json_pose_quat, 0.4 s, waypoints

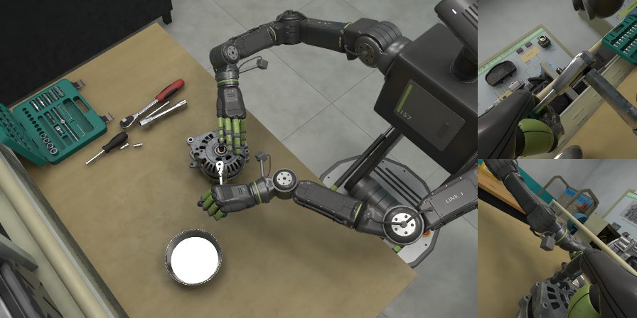R 434 -329 876, 25 38 -89, 47 76 45, 96, tips 0 -26 114, 22 72 129, 1 133 117, -20 136 103, -38 125 83. L 645 -223 860, 69 -24 -68, -59 36 -73, 0, tips 24 -67 106, 22 -46 62, 4 -41 64, -9 -34 59, -19 -33 56. Camera 855 181 1968, -30 -37 -88, -76 65 -1
{"right": {"position": [0.434, -0.329, 0.876], "rotation": [0.070, 0.267, 0.935, 0.221], "gripper": 0.096, "thumb": [0.000, -0.026, 0.114], "index": [0.022, 0.072, 0.129], "middle": [0.001, 0.133, 0.117], "ring": [-0.020, 0.136, 0.103], "little": [-0.038, 0.125, 0.083]}, "left": {"position": [0.645, -0.223, 0.860], "rotation": [0.257, -0.474, 0.784, -0.307], "gripper": 0.000, "thumb": [0.024, -0.067, 0.106], "index": [0.022, -0.046, 0.062], "middle": [0.004, -0.041, 0.064], "ring": [-0.009, -0.034, 0.059], "little": [-0.019, -0.033, 0.056]}}

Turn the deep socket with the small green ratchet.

{"right": {"position": [0.434, -0.325, 0.875], "rotation": [0.071, 0.273, 0.933, 0.225], "thumb": [0.004, -0.016, 0.120], "index": [0.022, 0.075, 0.129], "middle": [0.001, 0.133, 0.116], "little": [-0.039, 0.125, 0.083]}, "left": {"position": [0.643, -0.222, 0.864], "rotation": [0.288, -0.480, 0.757, -0.337], "thumb": [0.026, -0.084, 0.090], "index": [0.021, -0.042, 0.063], "middle": [0.004, -0.040, 0.062], "ring": [-0.010, -0.037, 0.054], "little": [-0.016, -0.036, 0.049]}}
